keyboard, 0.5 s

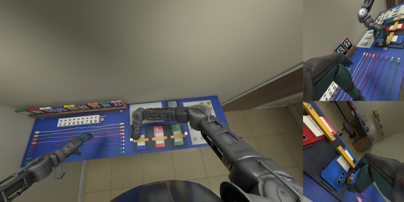R -130 826 46, -39 92 -5, 10 -1 -99, 22, tips 15 21 125, 15 73 126, 6 44 74, -10 40 66. L -423 708 -27, 0 100 0, -44 0 -90, 96, tips 15 12 123, 21 -106 124, 4 -106 125, -13 -107 122. Base. Head -9 69. Camera 863, 0 93 36, 100 0 0

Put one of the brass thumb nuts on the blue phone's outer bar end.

R> a8 f21
